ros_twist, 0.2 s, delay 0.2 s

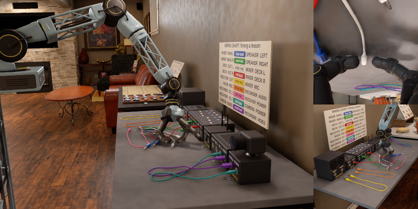R 738 -172 15, -12 -42 -90, 85 -51 12, 23, tips 0 -24 158, 30 124 157, 0 22 160, -30 125 157. Camera 285 -1398 469, 29 94 -20, 95 -30 -3

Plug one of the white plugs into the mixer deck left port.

twist: {linear: {x: 0.000, y: -0.002, z: -0.005}, angular: {x: 0.00, y: 0.00, z: 0.00}}
gripper: {position: 0.023}
thumb: {thumb_x: 0.000, thumb_y: 0.000, thumb_z: 0.000}
index: {index_x: 0.000, index_y: 0.000, index_z: 0.000}
middle: {middle_x: 0.000, middle_y: 0.000, middle_z: 0.000}
ring: {ring_x: 0.000, ring_y: 0.000, ring_z: 0.000}
